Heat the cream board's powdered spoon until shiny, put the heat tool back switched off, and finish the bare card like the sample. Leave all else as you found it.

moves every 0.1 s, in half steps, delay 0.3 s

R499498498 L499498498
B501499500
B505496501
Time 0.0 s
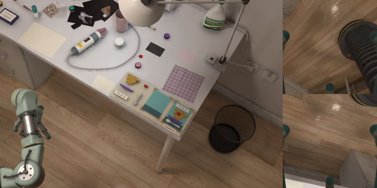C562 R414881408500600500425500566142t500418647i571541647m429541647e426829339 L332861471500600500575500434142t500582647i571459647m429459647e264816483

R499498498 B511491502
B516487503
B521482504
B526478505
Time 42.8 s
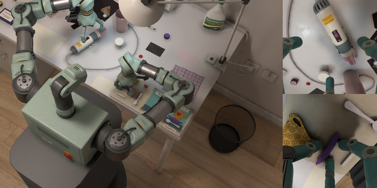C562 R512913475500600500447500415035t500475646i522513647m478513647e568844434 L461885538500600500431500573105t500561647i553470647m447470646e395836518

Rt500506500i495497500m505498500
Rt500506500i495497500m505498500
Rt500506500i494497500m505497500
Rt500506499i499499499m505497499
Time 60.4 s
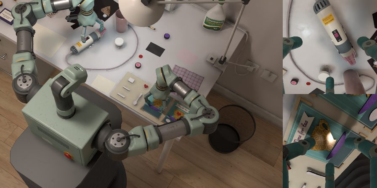C562 R548909454495600492448491415058t500463646i532519646m468518646e589838400 L462885538500600500431500573105t500561647i553470647m447470646e395836518

hold
hold
R499506498
R499512498
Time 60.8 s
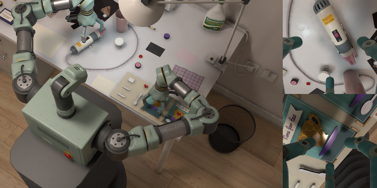C562 R546909451492599487448485416058t500463646i532519646m468518646e589838400 L462885538500600500431500573105t500561647i553470647m447470646e395836518

R499518498
R499518498
R499512498
hold
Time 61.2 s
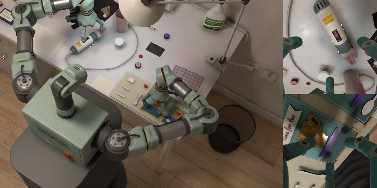C562 R546910451492599487448484416058t500463646i532519646m468518646e589838401 L462885538500600500431500573105t500561647i553470647m447470646e395836518

hold
R498502496t500498501
R496486505
R491472516500500500500
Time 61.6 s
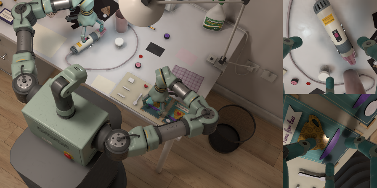C562 R546911451492599488448486416057t500465646i532519646m468518646e589839401 L461885538500600500431500573105t500561647i553470647m447470646e395836518

R480472549506502495500t500498501
R468482580511502492500t500500501
R459494603513504491500t500501500
R456500609515504490500
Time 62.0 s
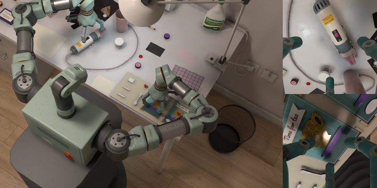C562 R546909453492599488448486416058t500463647i532519646m468518646e588839402 L462885538500600500431500573105t500561647i553470647m447470646e395836518

R462500595514504493500t500500499
R469500575512502493500
R482498543
hold
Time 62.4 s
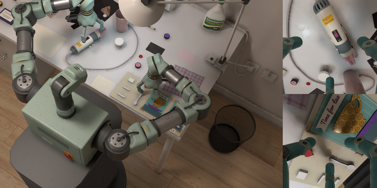C562 R539908471498600496446495416058t500463647i532519646m468518646e582838415 L461885538500600500431500573105t500561647i553470647m447470646e395836518

hold
hold
hold
hold
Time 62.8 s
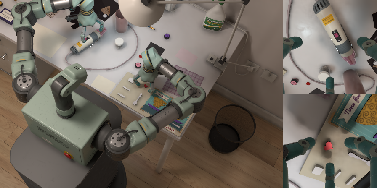C562 R536908479500600499445499416058t500463646i532519646m468518646e577838423 L461885538500600500431500573105t500561647i553470647m447470646e395836518

hold
hold
hold
R501506497500496500500t500508500i493496500m507496500
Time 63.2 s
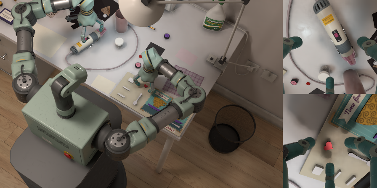C562 R536908479500600500445500416058t500463646i532519646m468518646e577838423 L461885538500600500431500573105t500561647i553470647m447470646e395836518

R499514498500494500500t500511500i490494500m510494500
R499522498500494500500t500511500i490494500m510494500
R499522498t500504499i495497499m505497499
R501516497t500513495i483490492m517490492
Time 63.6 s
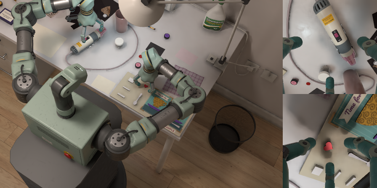C562 R536909479500600500446500416052t500466646i530517646m471517646e577839423 L461885538500600500431500573105t500561647i553470647m447470646e395836518

Rt500503499i495497498m505497498
Rt500512496i486492494m514492494
R499498498t500497502i503502503m497502503
Rt500496503i507504504m493504504
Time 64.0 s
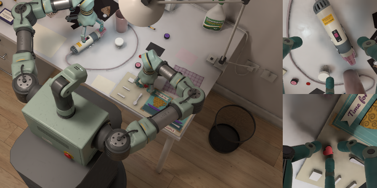C562 R536913479500600499448499415023t500478644i517510643m484509643e577841423 L461885538500600500431500573105t500561647i553470647m447470646e395836518

Rm489506505
Rt500496502m493504503
Rt500504500i498498501m503498501
Rt500505500m504498500
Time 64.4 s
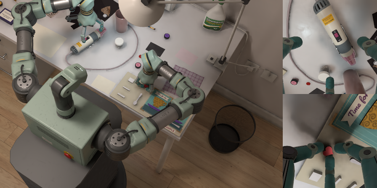C562 R536913479500600500448499415025t500478646i517510645m483510645e577841423 L461885538500600500431500573105t500561647i553470647m447470646e395836518

Rt500505500m505497500
Rt500505500i495497500m505497500
Rt500505500i495498500m505497500
Rt500505500i495498500m505497500
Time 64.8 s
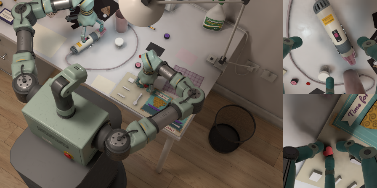C562 R536913479500600500448499415024t500480647i518510647m482510647e577841423 L461885538500600500431500573105t500561647i553470647m447470646e395836518

Rt500501500i495497500m505497500
Rt500499500i495497500m505497500
Ri495497499m501499499
Rt500503499i498499499m503498498
